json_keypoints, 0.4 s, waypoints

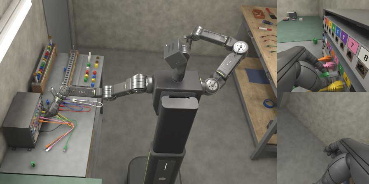R 545 -160 354, 0 0 -100, 100 0 0, 81, tips 13 -10 103, 18 89 104, 3 90 105, -11 90 102, -24 88 86. L 55 796 102, -9 65 -75, 99 10 -3, 2, tips 12 -29 104, 13 -50 106, 6 -37 53, -8 -36 47, -18 -35 43. Base. Camera -1159 343 1588, 70 -7 -71, -2 -100 8
{"right": {"points": [544.8, -159.5, 473.6, 494.3, -159.5, 353.7, 594.9, -159.6, 353.5], "thumb": [12.5, -10.3, 103.3], "index": [17.8, 89.0, 104.3], "middle": [3.3, 89.6, 105.3], "ring": [-10.6, 89.9, 102.2], "little": [-23.7, 87.8, 85.8]}, "left": {"points": [66.0, 717.7, 192.4, 66.2, 797.4, 102.0, 44.2, 795.2, 102.8], "thumb": [12.0, -28.8, 104.1], "index": [13.1, -49.6, 105.5], "middle": [5.9, -37.5, 53.0], "ring": [-8.2, -36.4, 47.1], "little": [-18.3, -35.1, 42.8]}, "base": [0.0, 0.0, 0.000]}

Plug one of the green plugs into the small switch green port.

{"right": {"points": [545.1, -159.1, 473.5, 494.6, -159.1, 353.5, 595.2, -159.2, 353.4]}, "left": {"points": [66.1, 720.5, 192.7, 66.6, 800.0, 102.3, 46.6, 798.4, 103.0], "thumb": [14.5, -39.1, 100.9], "index": [15.2, -36.0, 100.7], "middle": [5.8, -37.6, 53.8], "ring": [-8.2, -36.6, 46.9], "little": [-17.9, -34.7, 43.5]}, "base": [0.0, -0.1, 0.000]}
